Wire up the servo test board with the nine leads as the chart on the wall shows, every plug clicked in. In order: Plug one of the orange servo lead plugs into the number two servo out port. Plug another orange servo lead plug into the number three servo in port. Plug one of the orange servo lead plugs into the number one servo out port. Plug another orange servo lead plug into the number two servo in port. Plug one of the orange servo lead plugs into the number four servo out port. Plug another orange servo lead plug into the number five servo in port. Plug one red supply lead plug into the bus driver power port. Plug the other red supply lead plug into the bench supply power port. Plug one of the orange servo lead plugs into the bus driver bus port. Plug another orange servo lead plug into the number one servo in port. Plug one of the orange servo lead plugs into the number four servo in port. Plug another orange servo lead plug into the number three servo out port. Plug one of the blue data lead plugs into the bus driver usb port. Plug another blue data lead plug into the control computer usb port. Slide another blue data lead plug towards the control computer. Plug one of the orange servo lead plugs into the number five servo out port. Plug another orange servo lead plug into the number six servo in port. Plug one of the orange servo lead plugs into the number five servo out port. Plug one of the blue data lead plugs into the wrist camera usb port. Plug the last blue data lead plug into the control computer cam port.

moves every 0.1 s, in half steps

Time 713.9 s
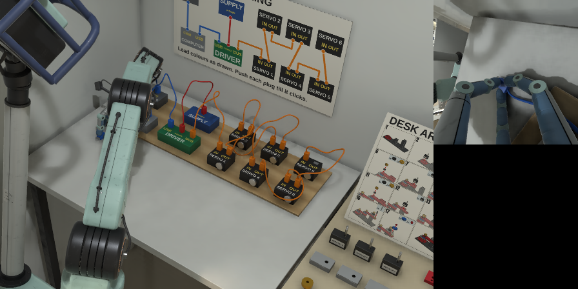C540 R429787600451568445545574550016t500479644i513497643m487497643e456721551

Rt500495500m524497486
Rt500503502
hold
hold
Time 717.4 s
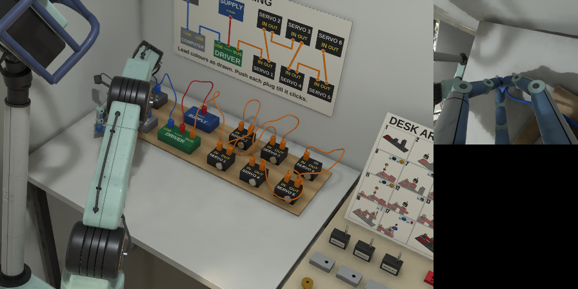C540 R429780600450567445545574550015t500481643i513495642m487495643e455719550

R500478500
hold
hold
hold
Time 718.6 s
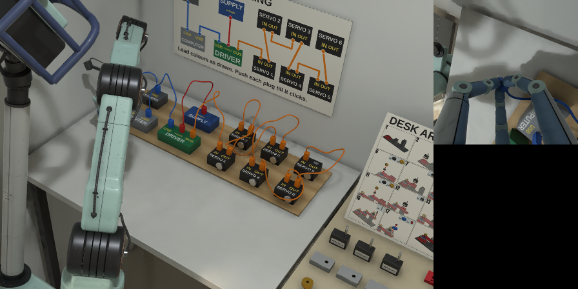C540 R432768603471590468559543569015t500481643i513495642m487495643e452702538

R508484510525498482500t500508498
R509484508525498482500t500511497
R512488512525498482500t500511495
R512488512526498481500t500511494
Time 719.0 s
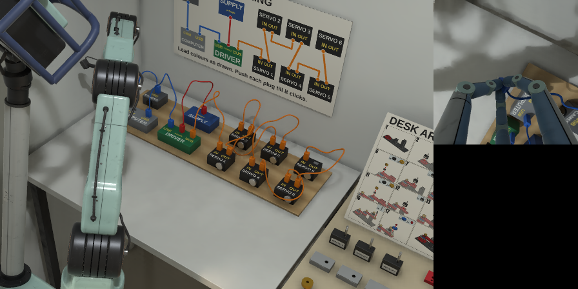C540 R435765605485598486562521576011t500485642i512497642m487496643e451694530

R512488512526498481500t500509493m535495473
R512490512527496483500
R513492513527496483500
R515494514527498483500
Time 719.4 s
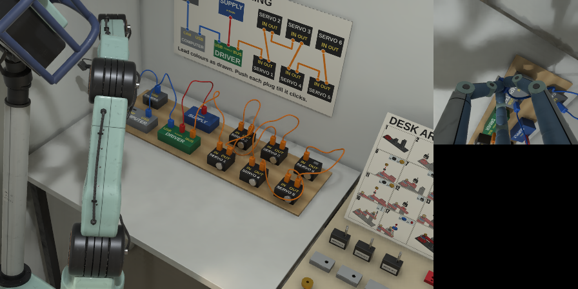C540 R438763609498600505561498579010t500488639i512497642m487496643e450688522

R515496514527498483500
R518500513527498483500
R516502512527498483500
R515500514527498483500
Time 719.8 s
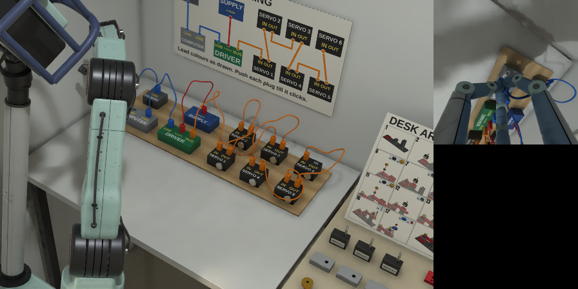C540 R442763612510597524559475577009t500488639i512497642m487496643e451684515

R515500514527496483500
R516504512527496486500
R516504512527496486500
R518506513528496484500
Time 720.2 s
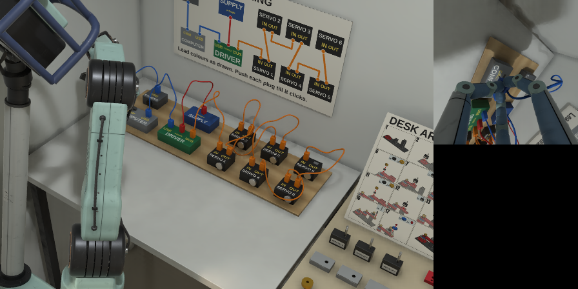C540 R446764616520588543552454572009t500488639i512497642m487496643e451681510

R518508516529498483500
R518512516529500483500
R518514516527500483500
R516516512523500486500
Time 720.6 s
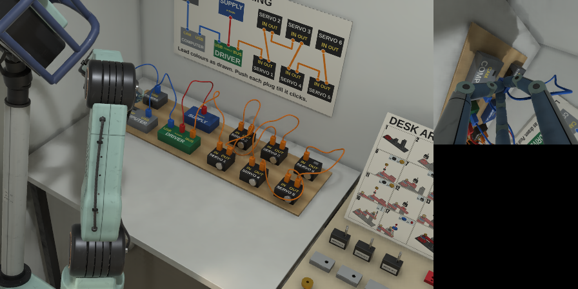C540 R450766620529575559545434561009t500488639i512497642m487496643e451680508

R509510508514500492500
hold
hold
hold
hold
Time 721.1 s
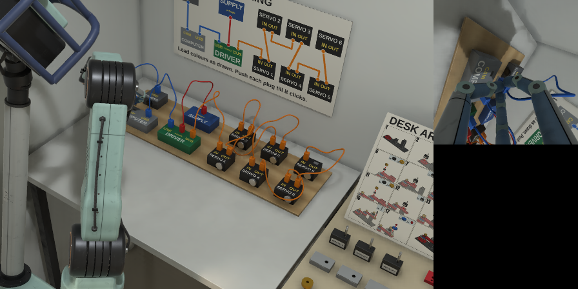C540 R451767620531572562544431558009t500488639i512497642m487496643e451681508

R499510502492506498500
R497518501485510498500
R496516502487506499500
R498510499
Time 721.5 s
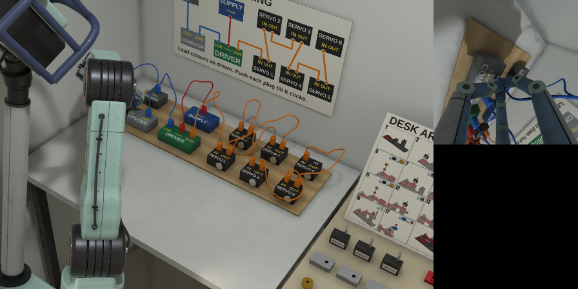C540 R450770620534576555546435561009t500488639i512497642m487496643e450682512

R499510497
R500510500
R500508500
R500508500
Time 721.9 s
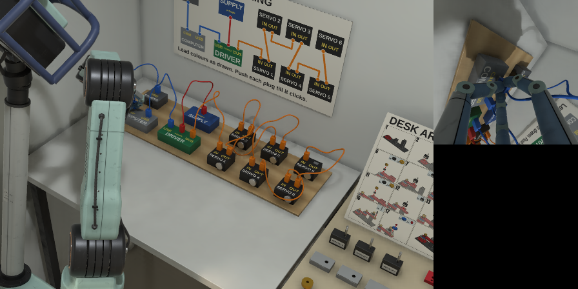C540 R450771620534576555545435561009t500489638i512497642m487496643e450683513

R500508500
hold
hold
R500512500
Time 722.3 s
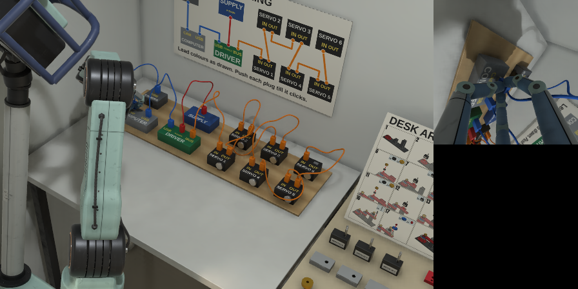C540 R450771620534576555545435561009t500489638i512497642m487497643e450683513

R500520500
R501522503
R501522503t500492505
R501516503t500486508
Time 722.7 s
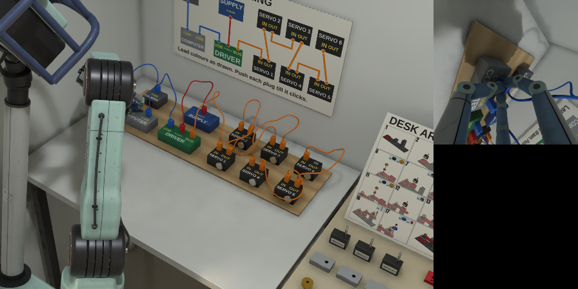C540 R450773620534576555545435561010t500487640i512498642m487497643e450683514

Rt500481510
Rt500490505
Rt500494502
Rt500492503i483502492m519503490
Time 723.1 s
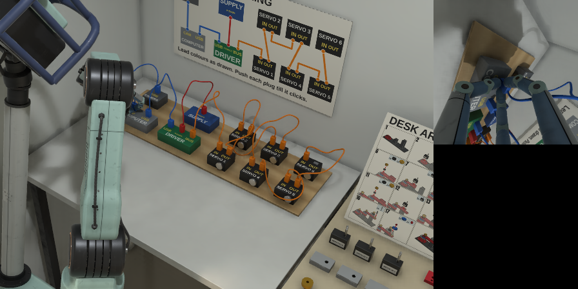C540 R450773620534576555545435561013t500482643i512498642m487497643e450683514

R500508500t500488504i518516505m483517504
R500502500t500485505i521519505m481519504
R501500503t500483505i521520504m480520503
R500502500t500482505i506508501m495508501
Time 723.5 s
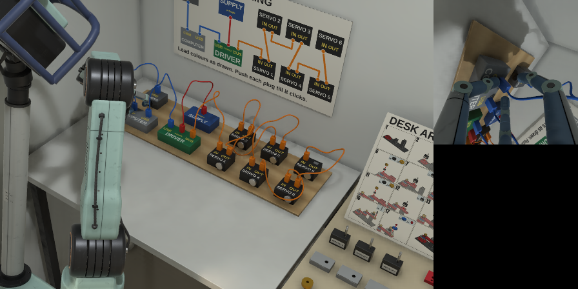C540 R450773620534576555545435561045t500479644i531517647m470517647e450683513

R498504499t500482505i496500500m503500500
R498504496t500482505i493496500m506496500
R495502492t500481505
R493500489t500480504i498498499
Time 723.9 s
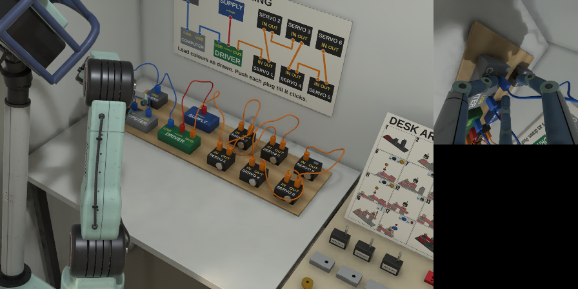C540 R450772619534576555545435561039t500475646i525515647m475515647e450683513

R487496483t500480504m501499500
R484492476
R485480475
R486464477496502502500
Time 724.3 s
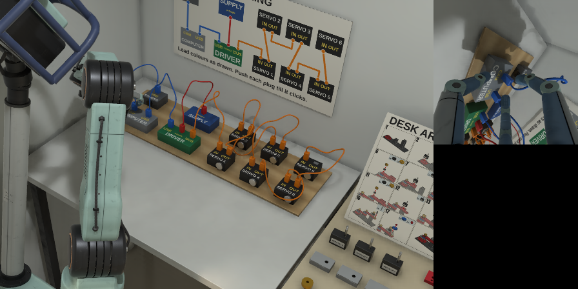C540 R447768615534576555546435561049t500459649i524514646m475514647e450681509

R482444472489502507500t500503500
R477430465483500513500t500512498
R471430456479500515500t500513498
R468434452477500514500t500509498
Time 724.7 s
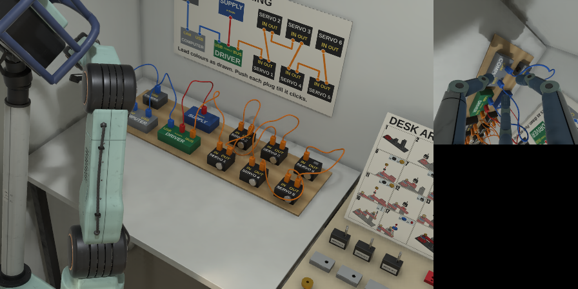C540 R441754606527585545551448568042t500469647i525514646m475514647e452678501

R462444447477500514500
R458452442477500514500
R460464443481500512500
R466474449487500511500
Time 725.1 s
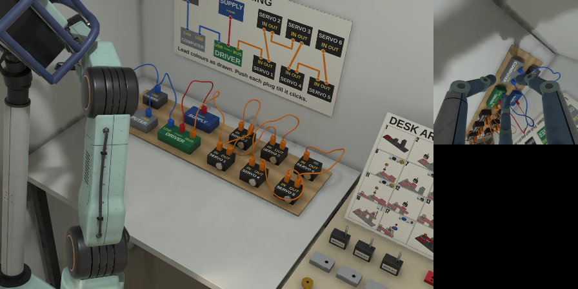C540 R432745594519593532555463575041t500472647i525514646m475514647e453676495

R478486468
R493494489496500502500
hold
hold
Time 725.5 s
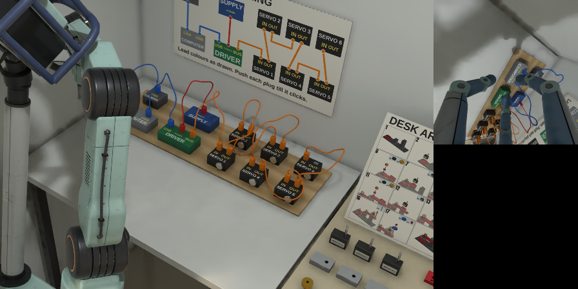C540 R431744591517594530556466576041t500472647i525514646m475514647e454675493

hold
hold
hold
hold
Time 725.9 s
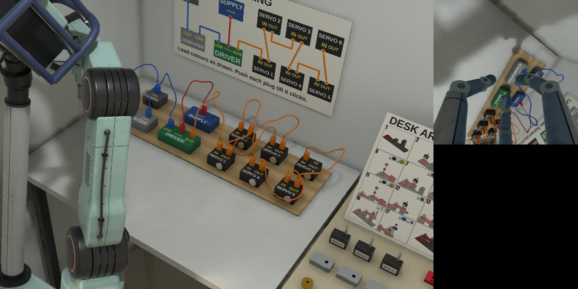C540 R431744591517594530556466576041t500472647i525514646m475514647e454675493

hold
hold
hold
hold
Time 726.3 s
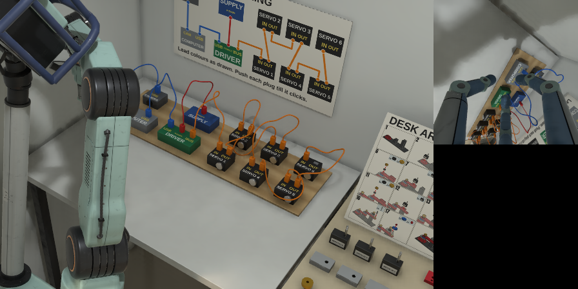C540 R431744591517594530556466576041t500472647i525514646m475514647e454675493

done
